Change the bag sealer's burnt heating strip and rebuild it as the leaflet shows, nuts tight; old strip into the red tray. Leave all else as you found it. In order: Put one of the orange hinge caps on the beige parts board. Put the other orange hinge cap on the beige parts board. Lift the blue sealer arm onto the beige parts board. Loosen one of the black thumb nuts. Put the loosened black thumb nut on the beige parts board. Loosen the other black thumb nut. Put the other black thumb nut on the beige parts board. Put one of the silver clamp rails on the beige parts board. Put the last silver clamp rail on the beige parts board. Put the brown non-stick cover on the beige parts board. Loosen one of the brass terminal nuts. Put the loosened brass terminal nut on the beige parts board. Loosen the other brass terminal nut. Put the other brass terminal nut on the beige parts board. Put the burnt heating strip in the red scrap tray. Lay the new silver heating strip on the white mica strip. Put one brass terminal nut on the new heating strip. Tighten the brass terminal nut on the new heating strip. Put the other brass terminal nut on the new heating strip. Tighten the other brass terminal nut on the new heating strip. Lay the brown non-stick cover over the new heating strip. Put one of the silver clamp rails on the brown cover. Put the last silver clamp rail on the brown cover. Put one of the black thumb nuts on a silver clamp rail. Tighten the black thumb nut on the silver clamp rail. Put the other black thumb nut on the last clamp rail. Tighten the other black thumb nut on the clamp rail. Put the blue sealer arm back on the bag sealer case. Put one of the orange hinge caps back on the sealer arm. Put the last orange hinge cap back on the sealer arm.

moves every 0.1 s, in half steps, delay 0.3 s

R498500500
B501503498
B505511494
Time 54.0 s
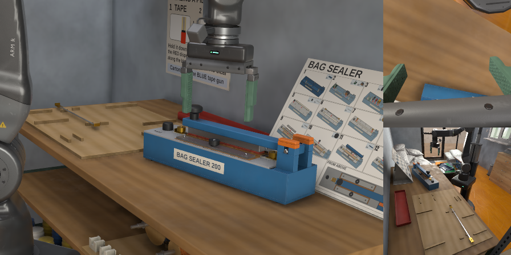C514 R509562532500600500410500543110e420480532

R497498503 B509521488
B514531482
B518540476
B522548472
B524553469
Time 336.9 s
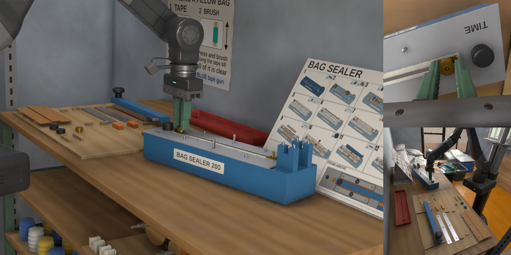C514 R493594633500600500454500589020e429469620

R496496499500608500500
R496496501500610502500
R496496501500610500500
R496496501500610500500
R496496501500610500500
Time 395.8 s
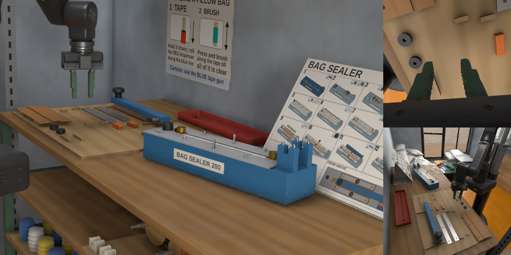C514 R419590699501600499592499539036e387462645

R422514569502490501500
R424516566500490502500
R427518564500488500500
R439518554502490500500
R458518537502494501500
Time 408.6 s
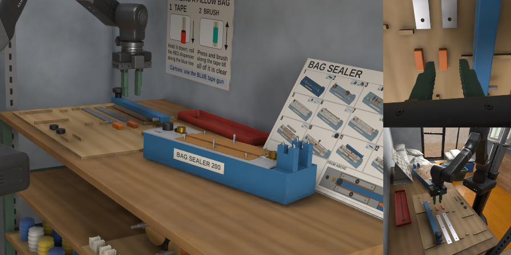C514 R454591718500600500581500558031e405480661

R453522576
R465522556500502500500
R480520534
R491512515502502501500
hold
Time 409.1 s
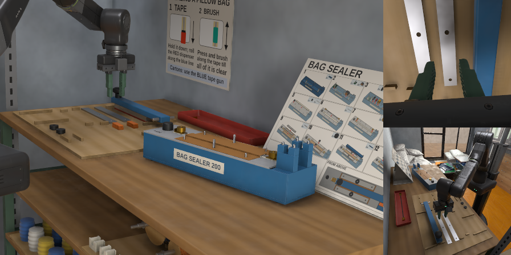C514 R439597745500600500583500555031e398493675

hold
hold
R500498498
hold
hold
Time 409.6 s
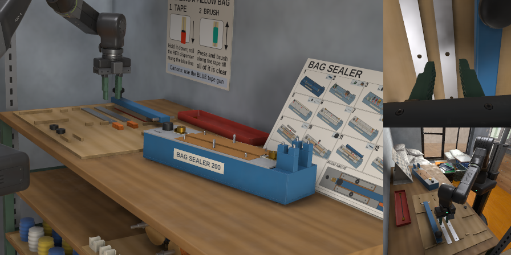C514 R436600750500600500584500554031e397497678

R503498495
hold
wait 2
R500516498
R500536498
R500544498
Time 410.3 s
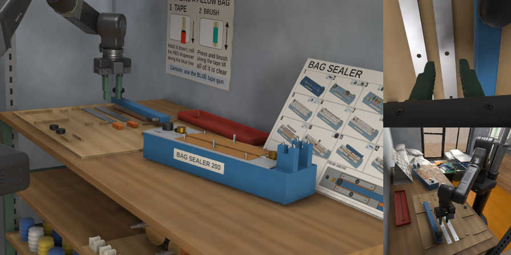C514 R436600749500600500584500554031e397497678

R500542498
R499534496
R501522496
R501510496
hold
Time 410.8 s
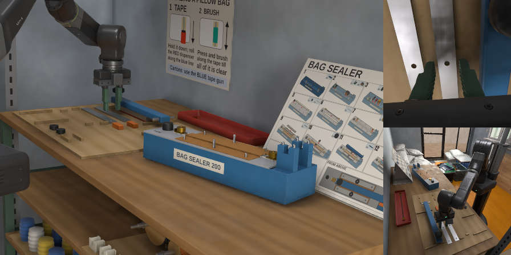C514 R436610750500600500584500554031e397501681

hold
R500498498500500500469
hold
hold
hold
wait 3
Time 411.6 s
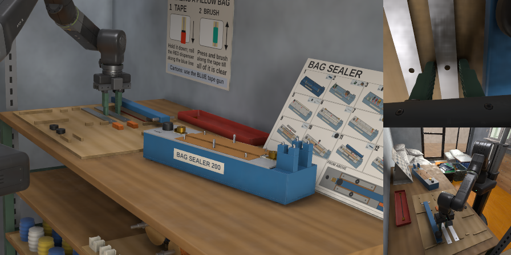C514 R436613749500600500584500554026e398503682

hold
R502476493
R509454485
R522442466500498500500
R537440443500496500500
R548444426500496500500
R553452417500496500500
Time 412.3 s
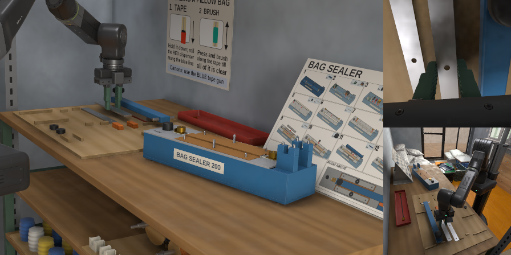C514 R438606747500600500584500554026e398500680

R555462414
R556468412498496500500
R556474412
R556476412500496498500
R558478409500494498500
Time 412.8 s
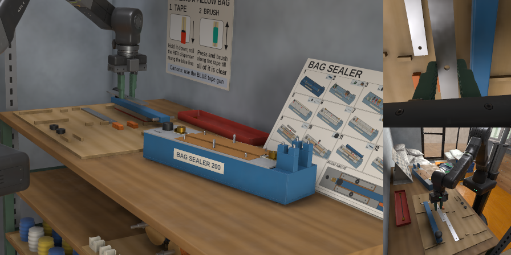C514 R452594726500600501582500557026e404485666

R558480409
R558482411500496500500
R558484411500496500500
R558486409498496500500
R558486409500496500500
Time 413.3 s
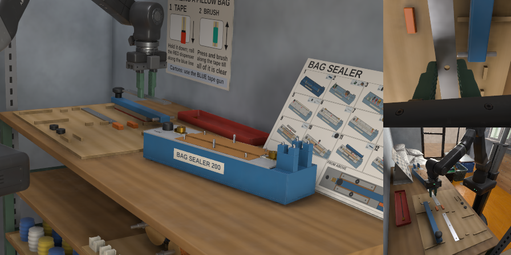C514 R468588702500600500580500561026e411476652

R556488410500496500500
R558490409500496498500
R558492409498496499500
R556492410498494500500
R556492410
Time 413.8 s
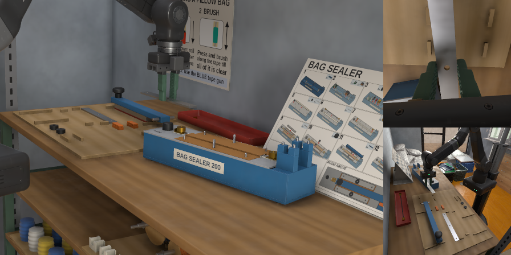C514 R484585677500600501577500564026e419472639

R558494409500496498500
R558496411500496498500
R556496412500496500500
R556498410500496500500
R558500409500496498500
